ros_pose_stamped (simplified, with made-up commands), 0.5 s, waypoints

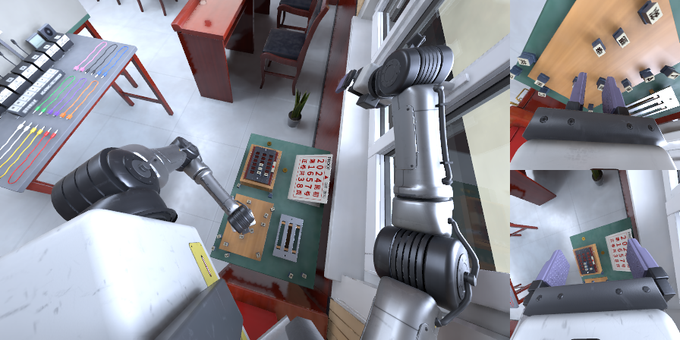R 633 206 517, 35 45 -82, 57 -80 -19, 94. L 183 129 80, 0 0 -100, 98 -21 0, 28. Base. Head 57 68. Camera 191 48 874, 20 31 -93, 84 -54 0
right_pose: {position: {x: 0.6325, y: 0.2058, z: 0.5175}, orientation: {x: -0.917, y: -0.267, z: -0.240, w: 0.176}}
right_gripper: {position: 0.0940}
left_pose: {position: {x: 0.1830, y: 0.1286, z: 0.0800}, orientation: {x: 0.779, y: 0.627, z: 0.000, w: 0.000}}
left_gripper: {position: 0.0283}
base: {forward: 0.0000, left: 0.0000, turn_left: 0.000}
head: {pan: 0.998, tilt: 1.188}

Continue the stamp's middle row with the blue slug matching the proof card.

right_pose: {position: {x: 0.6326, y: 0.2055, z: 0.5177}, orientation: {x: -0.917, y: -0.267, z: -0.240, w: 0.176}}
left_pose: {position: {x: 0.1451, y: 0.0953, z: 0.0612}, orientation: {x: 0.894, y: 0.447, z: 0.001, w: 0.000}}
base: {forward: -0.0001, left: -0.0001, turn_left: 0.000}
